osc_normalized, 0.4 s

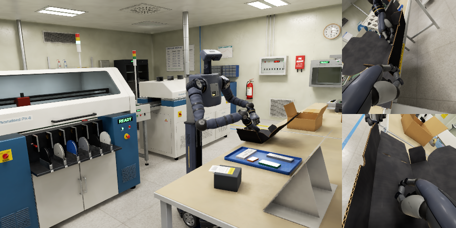R 477 -43 861, -1 0 -100, 44 90 -1, 0, tips 33 78 94, 29 110 121, 5 40 64, -10 37 58, -22 37 54. L 366 261 864, 27 1 -96, -51 85 -14, 0, tips 33 -78 94, 29 -110 121, 5 -40 64, -10 -37 59, -22 -37 55. Base. Camera 1245 -1836 1428, -65 73 -19, 75 66 -3

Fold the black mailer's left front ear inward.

[0.000, 0.000, 0.000, 0.000, 0.000, 0.000, 1.00, 0.000, 0.000, 0.000, 0.000, 0.000, 0.000, 0.000, 0.000, 0.000, 0.000, 0.000, 0.000, 0.000, 0.000, 0.000, 0.372, -0.161, 0.149, -0.032, 0.284, -0.374, 1.00, 0.000, 0.000, 0.000, 0.000, 0.000, 0.000, 0.000, 0.000, 0.000, 0.000, 0.000, 0.000, 0.000, 0.000, 0.000, 0.000, 0.000, 0.000]
